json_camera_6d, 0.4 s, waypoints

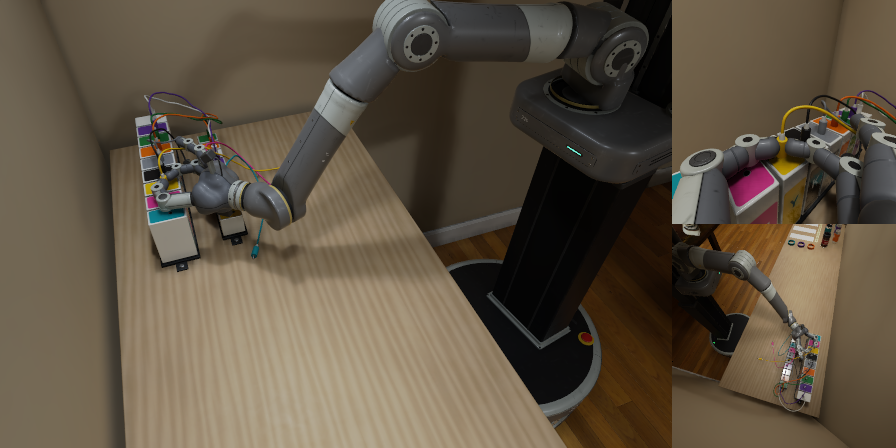R -367 -97 1063, -94 -21 29, 35 -65 67, 4, tips 0 -17 157, 30 95 176, 0 10 159, -30 95 176. Base. Camera 813, 0 -71 -70
{"arm": {"position": [-0.367, -0.097, 1.063], "rotation": [-0.048, -0.728, -0.684, 0.351, -0.653, 0.671], "gripper": 0.004, "thumb": [0.000, -0.017, 0.157], "index": [0.030, 0.095, 0.176], "middle": [0.000, 0.010, 0.159], "ring": [-0.030, 0.095, 0.176]}, "base": [0.000, 0.000, 0.000]}

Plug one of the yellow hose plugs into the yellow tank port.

{"arm": {"position": [-0.367, -0.096, 1.065], "rotation": [-0.048, -0.727, -0.685, 0.353, -0.654, 0.669], "gripper": 0.010, "thumb": [0.000, -0.025, 0.158], "index": [0.030, 0.113, 0.166], "middle": [0.000, 0.020, 0.158], "ring": [-0.030, 0.113, 0.166]}, "base": [0.000, 0.000, 0.000]}
